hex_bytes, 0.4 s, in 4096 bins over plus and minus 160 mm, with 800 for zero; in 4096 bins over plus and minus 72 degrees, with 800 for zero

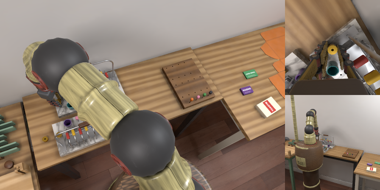R -319 973 442, 0 100 6, 22 -6 97, 24. Base. Camera 1005, 9 89 45, 99 -10 0

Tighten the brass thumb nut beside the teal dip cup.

7F87FC8038008104D0B45800800800
